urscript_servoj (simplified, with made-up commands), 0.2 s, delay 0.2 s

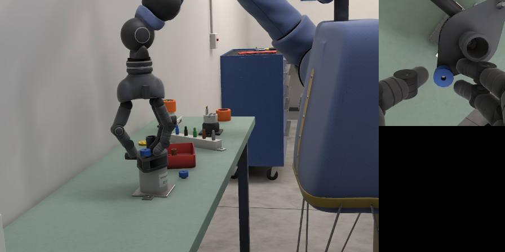R joints 141 -8 -115 104 -44 41 1, 558 275 127, 0 1 -100, -90 -44 0, 33, tips 0 -28 176, 15 27 178, -15 27 178. Torso joints 506. Base. Camera 338 1512 435, 9 -98 -20, -100 -8 -4
servoj([2.4534, -0.1372, -2.0121, 1.8105, -0.7740, 0.7079, 0.0231])
rq_move(200)
set_thumb([0.000, -0.028, 0.176])
set_index([0.015, 0.027, 0.178])
set_middle([-0.015, 0.027, 0.178])
set_torso([0.506])
set_base([0.000, 0.000, 0.0000])

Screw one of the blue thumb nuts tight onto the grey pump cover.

servoj([2.4526, -0.1362, -2.0137, 1.8081, -0.7710, 0.7119, 0.0104])
rq_move(204)
set_thumb([0.000, -0.026, 0.176])
set_index([0.015, 0.025, 0.178])
set_middle([-0.015, 0.024, 0.178])
set_base([0.000, 0.000, -0.0003])
